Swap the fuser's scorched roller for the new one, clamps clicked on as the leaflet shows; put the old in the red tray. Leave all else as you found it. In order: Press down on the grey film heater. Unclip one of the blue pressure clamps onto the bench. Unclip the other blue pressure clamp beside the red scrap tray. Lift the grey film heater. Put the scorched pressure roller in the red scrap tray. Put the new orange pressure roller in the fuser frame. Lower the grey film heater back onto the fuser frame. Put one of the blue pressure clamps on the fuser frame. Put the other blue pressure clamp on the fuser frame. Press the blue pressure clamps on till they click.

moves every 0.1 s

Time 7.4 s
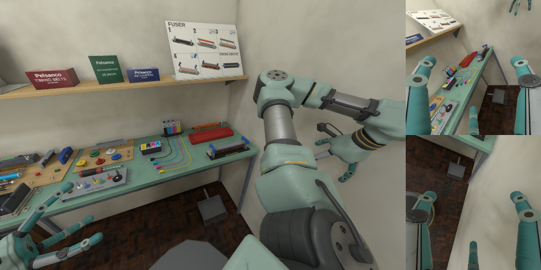C534 R608587340495591542599499514142t500418647i571541647m429541647e553526352 L425590295562508578578500438142t500582647i571459647m429459647e394623189 E458533

R500498498t500501500i499500500m501500500 L500499498t500499500i499500500m501501500
R500496497499499498500t500509500i492496500m508496500 L501498498500500497500t500491500i492505500m508505500
R501492494496498496500t500512500i490494500m510494500 L502498498499501493500t500488500i490506500m510506500
R501484487490495490500t500511500i491494500m509494500 L504496497498501485500t500489500i490506500m510505500
R502475480484492483500t500508499i491495499m509495499 L506495496497502475500t500492500i491505500m510505500
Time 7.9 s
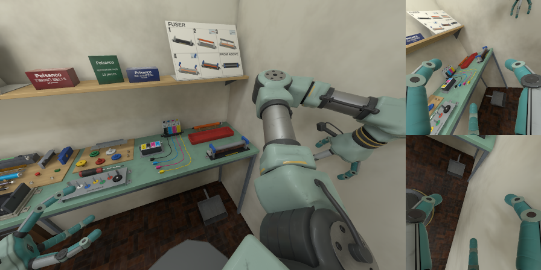C534 R609586339498592539599496516124t500430647i561535647m439535647e551526352 L426590295563505578578495437125t500570647i561465647m439465647e395624189 E458533

R502466472477488476500t500506500i491495500m509495500 L508493495496502465500t500494500i490506500m510505500
R503460467473486472500t500505500i491495500m509495500 L508492494495503457500t500495500i490506500m509506500
R502456465470484470500t500506500i490494500m510494500 L505491494494503453500t500495500i490505500m509506500
R501454464468484469500t500507500i490494500m510494500 L499491494493503452500t500493500i490506500m510506500
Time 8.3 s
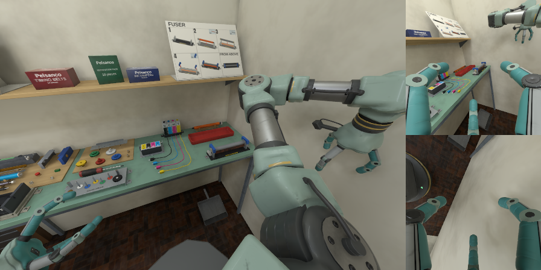C534 R610576330519597516592477532103t500437647i550529647m450529647e540530354 L428587293563484576568463437103t500563647i549471647m450471647e405632189 E458533

R496451467466484469500t500508500i490494500m510494500 L493491495492503452500t500492500i490506500m510506500
R488448470464485471500t500508500i490494500m510494500e450537504 L489492495492503452500t500491500i490506500m510506500
R482445474463485472500t500508500i490494500m510494500 L485493495491503451500t500492500i490506500m510506500
R478443475462486473500t500508500i490494500m510494500 L481495496490503451500t500492500i490506500m511506500
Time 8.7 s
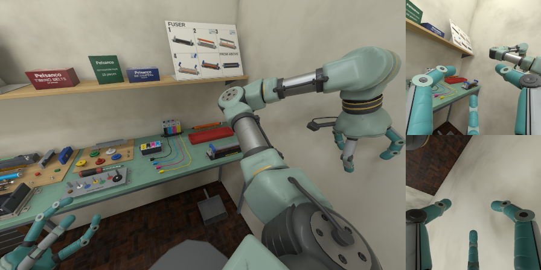C534 R609561320548587488575467557078t500447647i538522647m462522647e526540356 L425584292551462577538430440077t500553647i538478647m462478647e418640189 E458533

R474443477462486474500t500508500i489494500m511494500 L477496496489504451500t500492500i489506500m511506500
R470444479461488475500t500511500i489494500m511494500 L476498497489505452500t500489500i489506500m511506500
R464445483459489476500t500512500i495497500m505497500 L474499498489506452500t500488500i495503500m505503500
R458446485458491477500t500512500i496497500m504497500 L473501498489506452500t500488500i496502500m504502500
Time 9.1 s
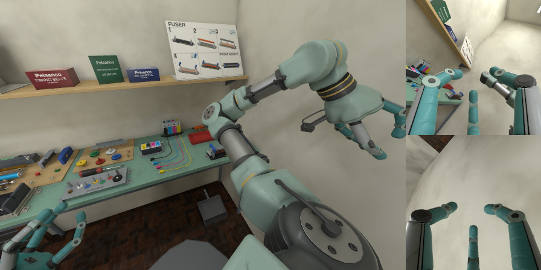C534 R601543313571561466557477579052t500460647i526515647m473515647e514554355 L418583292532450581495414449051t500540647i526485647m474485647e427643188 E458533

R454447488457492478500t500512500 L473502499490507453500t500488500
R451448489457493478500t500504499i492496498m508496498 L474503499490507454500t500493498i489506496m511506496e506501491
R447451491457495479500t500512496i482490492m518490492 L475504500491508456500t500496500i499501500m501501500e498498489
R443455493457498480500t500504499i495498498m505498498 L476505500491508457500t500498500e489494485
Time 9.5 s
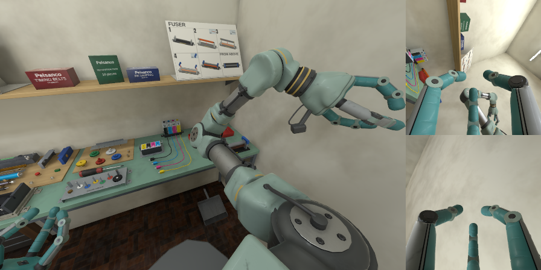C534 R587526309585525454547503588032t500471646i518511645m481511645e503570350 L409584292513448585452422460035t500529646i520488645m480488645e429644185 E458533

R439457495456500481500t500511497i491495496m509495496 L477505501491508458500e478489482
R437459496456502481500t500497502i510506504m490506504 L479506502491508458500e468484479
R435462498456504481500 L480505502492509459500m499499500e459477477
R434467500457507481500 L481505502492509459500
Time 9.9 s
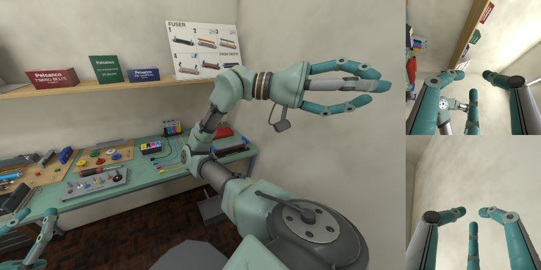C534 R569513308586485451551532580032t500474646i520512645m480512645e494586342 L402586293499454589420447472039t500528647i524486647m476486647e421640179 E458533

R432471502458509482500 L482506503492509458500
R431473502458511482500e482548459 L483507504491509456500
R430477503459513482500 L485507504491509454500e449462487
R430480505460515481500 L485507504490508453500e453461491
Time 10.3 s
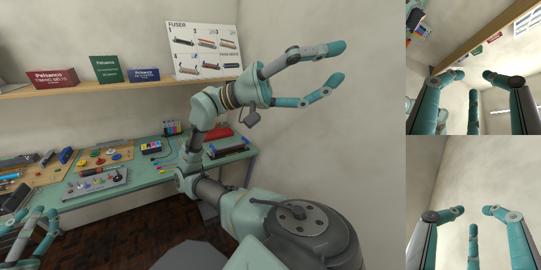C534 R548503310576450458565552555039t500472646i523514646m477514646e488601330 L397589295490464593402486484040t500528647i524486647m476486647e407630173 E458533

R429484507462517480500i501500500 L487507503490507453500e457463495
R429486508463518480500 L488506503490507452500e464466498
R429490509464520479500 L490506503489506452500
R429494510465522478500 L492506503489504452500
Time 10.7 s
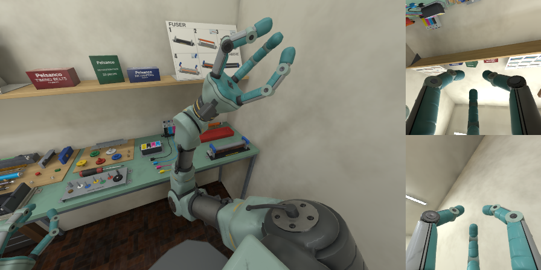C533 R525498313556422473583552521039t500472646i524514646m476514646e485612318 L392591296483481597406534491040t500528647i524486647m476486647e395620171 E458533

R428498512467524477500 L493505501489502452500
R428500513468525476500 L494506499488500452500
R429504515471526475500 L494506497487497452500
R430508516473527473500 L494506494487494453500
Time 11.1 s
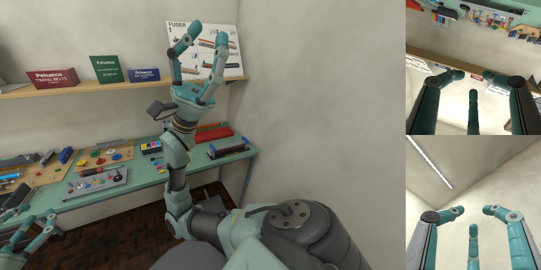C533 R502497317531405492593532483039t500472646i524514646m476514646e485621306 L389594296480502598434574485040t500528647i524486647m476486647e389612173 E458533

R432512518475527472500 L495507491486490455500
R433515519476527470500 L495507489486488459500
R434519519478527469500 L496506489488488466500
R435523519480527468500 L497505490490490474500
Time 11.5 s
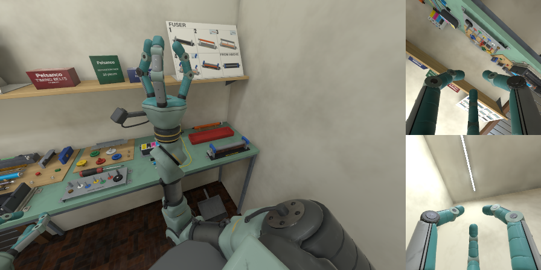C533 R481501323502401513588496453039t500472646i524514646m476514646e487627298 L387597294475525594474591468040t500528647i524486647m476486647e385608176 E458533

R436527520482526466500 L498503493493493483500
R438531520484525465500
R442533519487523465500 L501500498498498496500
R447534518489521466500
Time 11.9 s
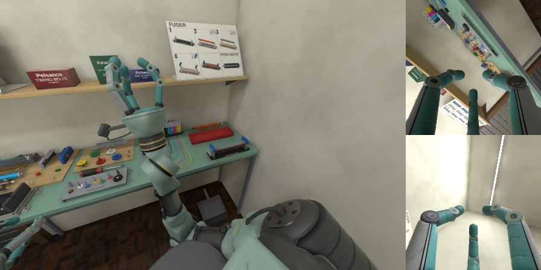C533 R460510330475409533565459436039t500472646i524514646m476514646e491630296 L386598292474534590490592462040t500528647i524486647m476486647e383607177 E458533

R456530515491518470500
R467523511493513477500
R479515507496508485500 L501498500
R490507503498504492500
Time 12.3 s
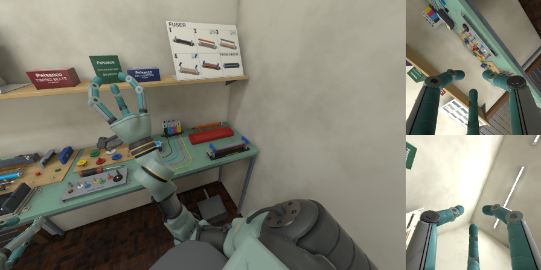C533 R447519334458422546540439432039t500472646i524514646m476514646e493631297 L386599292474535590490592462040t500528647i524486647m476486647e383607178 E458533

hold
hold
R502499500
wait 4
R503498500 L503497500
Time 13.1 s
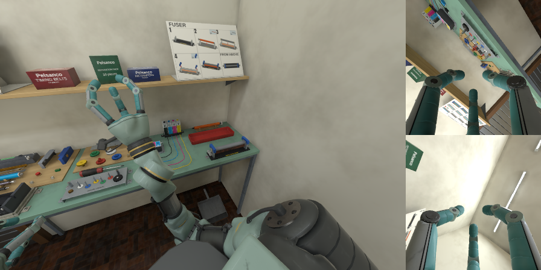C533 R446520335456423547537437432039t500472646i524514646m476514646e493631298 L386598292474535590490592462040t500528647i524486647m476486647e383606178 E458533

R504497500
hold
hold
hold
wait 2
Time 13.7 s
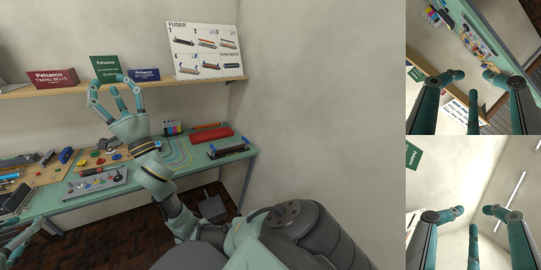C533 R447519335456423547537437432039t500472646i524514646m476514646e493631299 L386598292474535590490592462040t500528647i524486647m476486647e383606178 E458533

B502500496
B505500488
B509499479
B513499470
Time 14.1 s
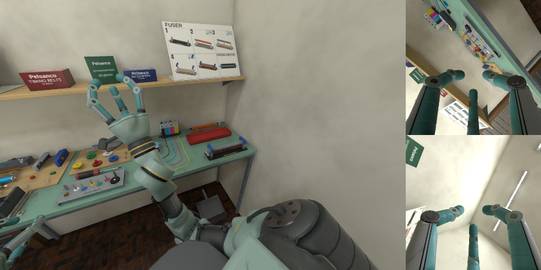C533 R447519335456423547537437432039t500472646i524514646m476514646e493631299 L386598292474534590490592462040t500528647i524486647m476486647e383607179 E458533

B517499461
B521498453
B524498446
B527497439
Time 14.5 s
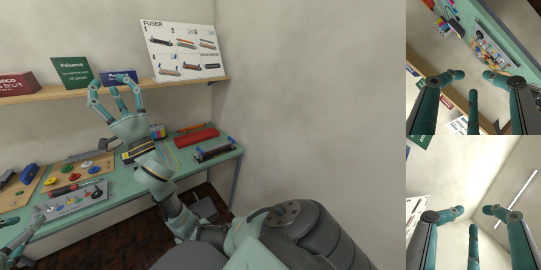C533 R447519335456423547537437432039t500472646i524514646m476514646e493631299 L386598292474535590490592462040t500528647i524486647m476486647e383607179 E458533

B529497432
B532496426
B534496421
B535496418
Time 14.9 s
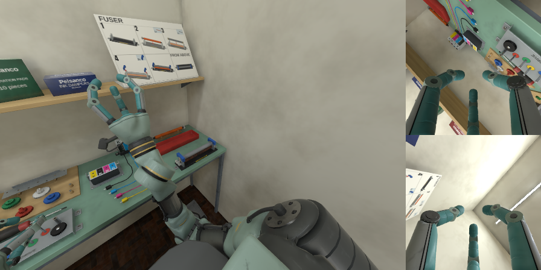C533 R447519335456423547537437432039t500472646i524514646m476514646e494631299 L386598292474535590490592462040t500528647i524486647m476486647e383607179 E458533

B536495415
B538495413
B539495411
B538495411
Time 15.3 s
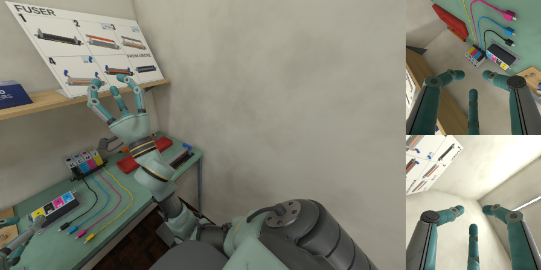C533 R447519335456423547537437432039t500472646i524514646m476514646e495631301 L387598292474535590490592462040t500528647i524486647m476486647e381607184 E458533

B538495412
B537495414
B536496416
B534496420
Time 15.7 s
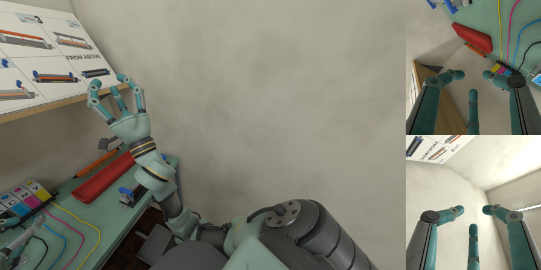C533 R447519335456423547537437432039t500472646i524514646m476514646e494631299 L387598292474535590490592462040t500528647i524486647m476486647e384607178 E458533

B533496425
B530496430
B528497436
B525498443
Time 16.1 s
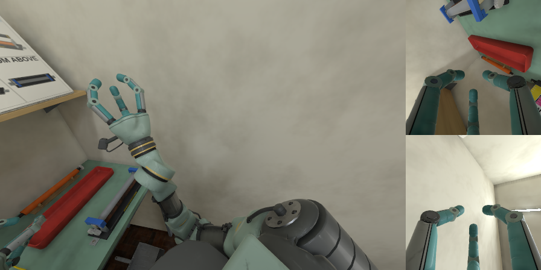C534 R447519335456423547537437432039t500472646i524514646m476514646e494631298 L387598292474535590490592462040t500528647i524486647m476486647e383606178 E458533

B522498450
B518499458
B514499466
B510499475
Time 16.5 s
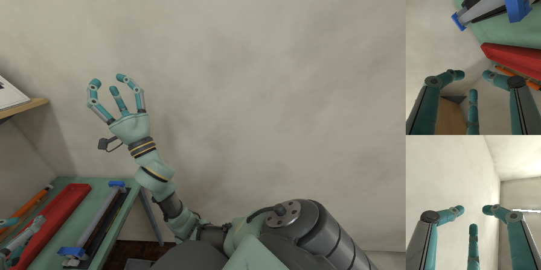C534 R447519334456423547537437432039t500472646i524514646m476514646e494631298 L387598291474535590490592462040t500528647i524486647m476486647e383606177 E458533

B507499484
hold
hold
hold
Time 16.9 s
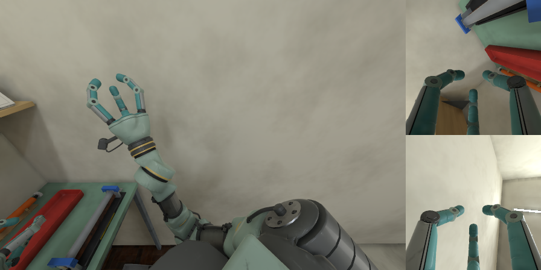C534 R447519334456423547537437432039t500472646i524514646m476514646e494631298 L387598291474535590490592462040t500528647i524486647m476486647e383606177 E458533

hold
hold
hold
hold
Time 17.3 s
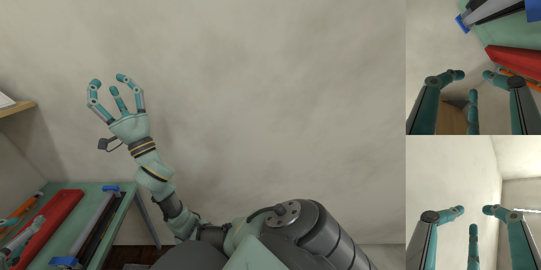C533 R447519335456423547537437432039t500472646i524514646m476514646e493631299 L386598292474535590490592462040t500528647i524486647m476486647e383606178 E458533

hold
hold
E508501
E529505
E562510
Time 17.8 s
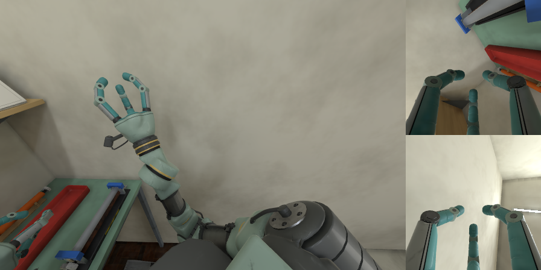C534 R452519338459423549534437430039t500472646i524514646m476514646e497630299 L390598298479535591488592462040t500528647i524486647m476486647e381606184 E461533

E597515
E626519
E643522
E645523
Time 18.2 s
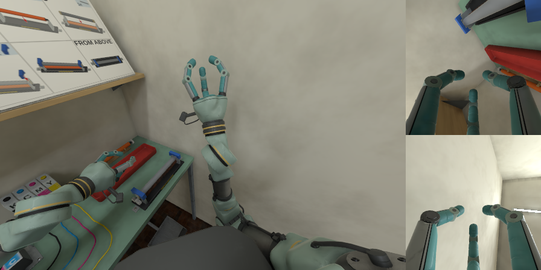C538 R511517348487423563496437422039t500472646i524514646m476514646e532629293 L437596343525535590472592473040t500528647i524486647m476486647e374605248 E489538

E632521
E606517
E569511
hold
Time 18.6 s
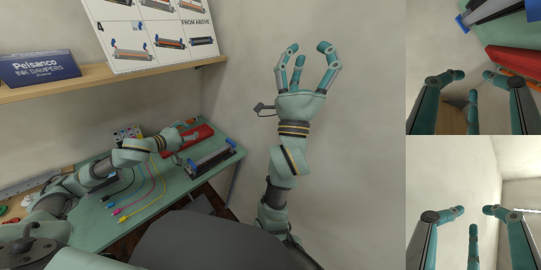C542 R560516334515423562464437431039t500472646i524514646m476514646e556627275 L490595360560535572463592487040t500528647i524486647m476486647e394603299 E514542

hold
hold
hold
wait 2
R500503502497501499500 L499499498497498500500
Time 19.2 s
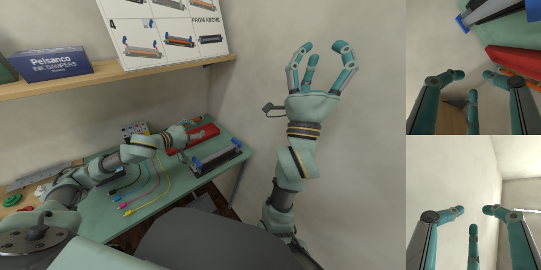C543 R563516332516423562462437432039t500472646i524514646m476514646e557627273 L494595360562535570463592488040t500528647i524486647m476486647e396603303 E516542

R499509507493503497500 L496501498493496500500
R496519517485506493500 L492503496486491499500
R494529527478509489500 L488505495480486499500
R491539535471511485500 L484507493476482499500
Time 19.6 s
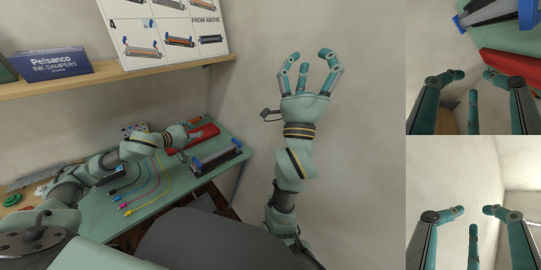C543 R561522338515432572453431445039t500472646i524514646m476514646e560627273 L492596360556544570465589472040t500528647i524486647m476486647e397602305 E516542

R490547539467512482500 L481509492474479501500
R488553540464511480500 L480511490474478504500
R487556538463509479500 L481512489475478508500
R486559535463506477500 L485513486477480513500
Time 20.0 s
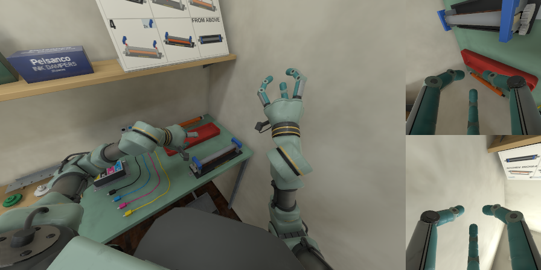C543 R558539351514459590435428477040t500472646i524514646m476514646e566626273 L485601357539564566472576442040t500528647i524486647m476486647e400596311 E516542

R486561531463504475500 L489513485479483518500
R486563527463500473500 L497513482481490524500
R486564523462497473500 L504513481483497529500
R485564520462494472500 L514513479484506533500
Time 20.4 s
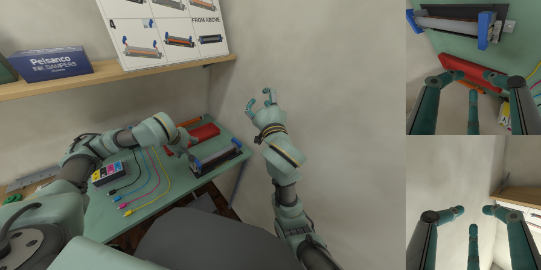C543 R553559360508493599417445503040t500472646i524514646m476514646e571624275 L484606351515583554463555426040t500528647i524486647m476486647e408584323 E516542

R484563516463491472500 L521512477485513536500e557442541
R484563513464488472500 L527511475486520536500e561439537
R485561509465485472500 L531509474487524535500e568445530
R486559506466482473500 L532508474487526532500e565455523
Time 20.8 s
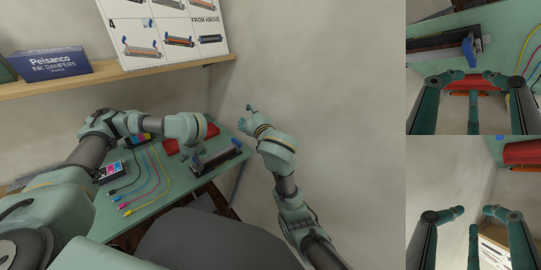C543 R547579364499529596404474507040t500472646i524514646m476514646e573620278 L491610344492591541433526430040t500528647i524486647m476486647e425567334 E516542

R488556504466479473500 L530507476488525528500e564465515
R490554502467476475500 L524506481491520521500e551476509
R492550501468473476500 L517504486493514514500
R495546501469471479500 L510502491496508508500
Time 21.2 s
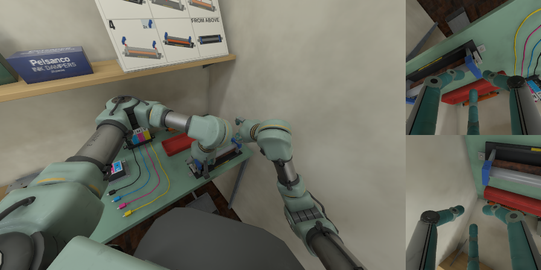C543 R544597365490561579401500488040t500472646i524514646m476514646e578615282 L497613338480591535417503444040t500528647i524486647m476486647e442557338 E516542

R499542502469469482500e515471520 L506500495498505504500
R505537505470470486500e513469520
R508531506472472491500 L501499498
R510523505477478496500
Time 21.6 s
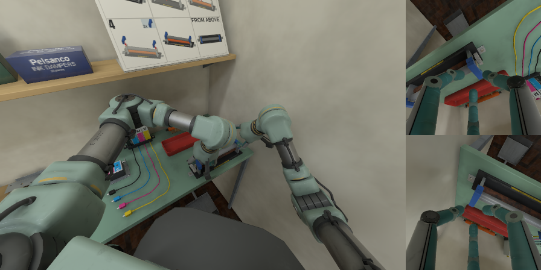C543 R545610366481583552410506457040t500472646i524514646m476514646e582606288 L498613338478591535415500447040t500528647i524486647m476486647e445556339 E516542

R508514504483484499500
R506507501
R503502500495495500500
R502500499
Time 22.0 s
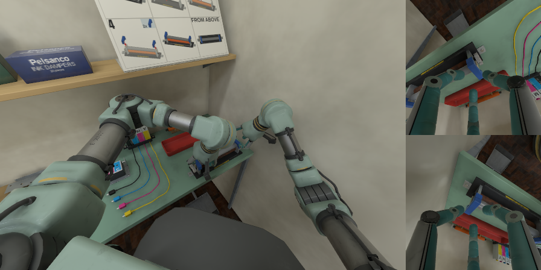C543 R546613367476589540415500448040t500472646i524514646m476514646e584601291 L498613337479591535415500447040t500528647i524486647m476486647e445556338 E516542

R501499499499499500500
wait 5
R499498499
hold
hold
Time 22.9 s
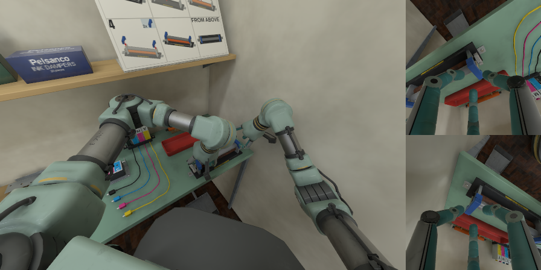C543 R546613367476589539415500447040t500472646i524514646m476514646e584600291 L498613337479591535415500447040t500528647i524486647m476486647e445556338 E516542

R497503501 L498503501
R496508503 L497508503500499500500
R494515505 L494515505
R493519507t500504500i497498500m503498500 L493520507t500496500i496502500m504502500
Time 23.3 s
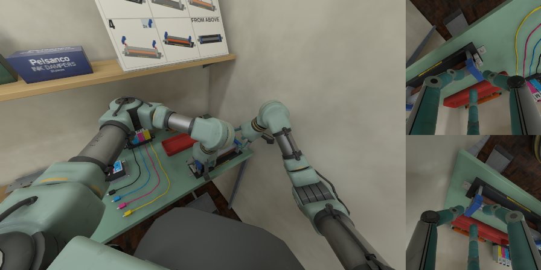C543 R545616368476589538415500447039t500472646i524514646m476514646e582601291 L497616339478591534415500447040t500528647i524486647m476486647e444558338 E516542

R492519508t500505500i496498500m504498500 L493520507500499500500t500495500i495503500m505503500
R494516507m504498500 L494517506t500495500i495503500
R496510504t500505500i496498500m504498500 L496511504t500495500i495503500m505503500
Rt500505500i496498500m504497500 Lt500495500i495503500m505503500
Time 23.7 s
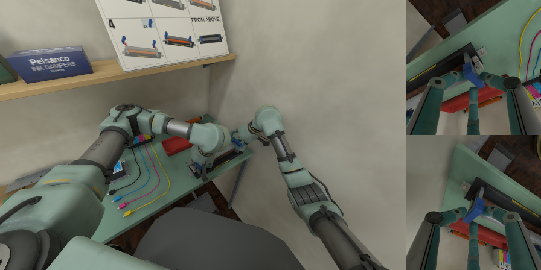C543 R544621371476589538415500447028t500479646i520511646m481511646e579603291 L496621341478591534416500446027t500521647i518490647m482489647e441564338 E516542

Ri496498500m504497500 Lt500495500i495503500m505503500
Rt500505500i496498500m504497500 Lt500499500i494503500m505503500
R499500499500501500500t500499500i496497500m504497500 Lt500500499i494503499m505503499
Ri495497500m500500499 Lt500500499i493504499m500501499
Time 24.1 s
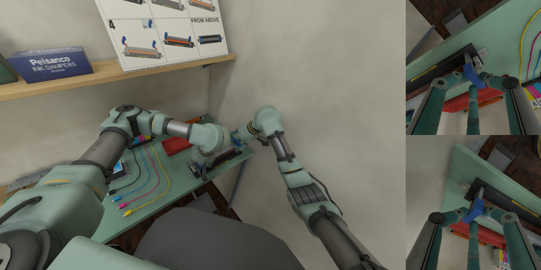C543 R543621371476589539415500447024t500480647i518510647m484509647e579603291 L496621341478591534416500446022t500521647i516491648m486491647e441565338 E516542

R499500500t500499499i494497499m499500499 Li493504498
Ri494497499 Li492504499
Ri493496499 Li492505498
Li492505498
R499500501 Li491506498
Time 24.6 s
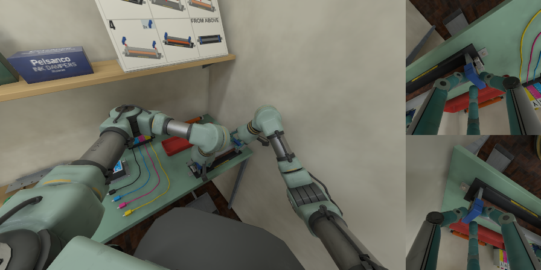C543 R543621371476589538415500447024t500479646i517510649m483510646e579603292 L496621341479592534416501446021t500522647i514492650m484491646e441565339 E516542

Ri492495498
Li490506497
Ri491495498 Li492505496m501500499
Ri491494498 Lt500492497i485509491m509505496
Lt500485494i477514485m516509491
Ri493495497m501500500 Lt500482491i473516481m519511488
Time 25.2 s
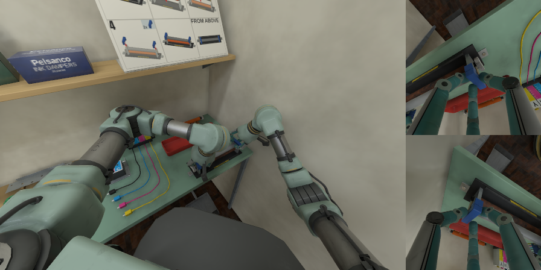C543 R543621371476589538415499447023t500479646i516510650m483510646e579603292 L496621341479592534416500446014t500520646i512493648m492493643e441565339 E516542

Rt500507497i485491491m508495496 Lm514510490
Rt500513494i477486485m516491491 Lt500482491m509510494
Rt500517492i472483481m519489488 Lt500483492i483515487m506511495
R498500502i474485483m515490491 L498499502i484516487
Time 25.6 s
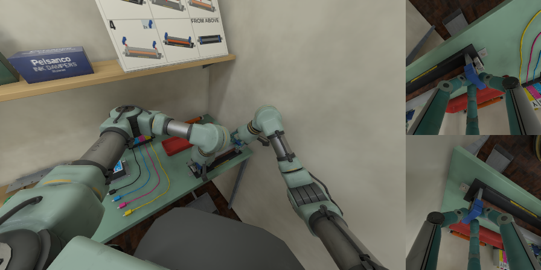C543 R544621371476589538415500447014t500482645i513508647m492508642e579603292 L496621341478591534416500446009t500520646i506493646m494493642e441565339 E516542

R498496502m509490495 L498495502
R498491502t500516492i479485486m505490496 L497489502
R498484501t500514493i489486491m502490497e498493505 L496481501t500482491i485517487m505512495e499487501
R497477502t500517492i488485490m504489496e496489508 L492474500e494481501
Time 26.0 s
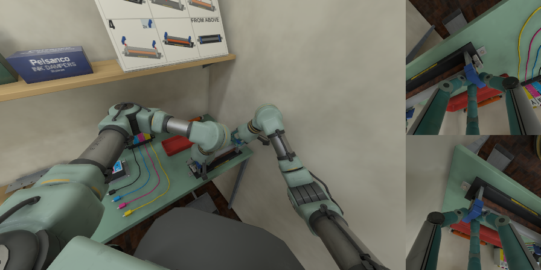C543 R543619371476589538415500448010t500481646i506507645m493507642e579603292 L496618341478591534416500446009t500520646i505494646m494494643e441563338 E516542

R489476510m504488495 L476475497e479483498
R479479520t500514494i493486493m502490497 L458482492t500486494i493513494m499508499
R469484532t500512495i497488496m499492499 L442493488
R461492539501499500500t500513494m499492499 L436506487500501500500
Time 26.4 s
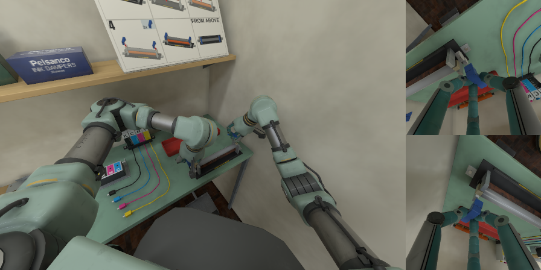C543 R538614377476589538415499448010t500480647i506507645m492506643e574597296 L484614339478591534416500446010t500521647i505495646m492495643e431558337 E516542

R460505540t500516492i496487495 L448524489t500483491i494514493m500508498e447530482
R465519535t500518490i494486493m502490497 L466540493e464546483
R477533524t500520489i493484492m504489495 L484545496t500483492i496514494m500508498e482550486
R489542513t500519490i492483491m504488495 L494542497e492544489
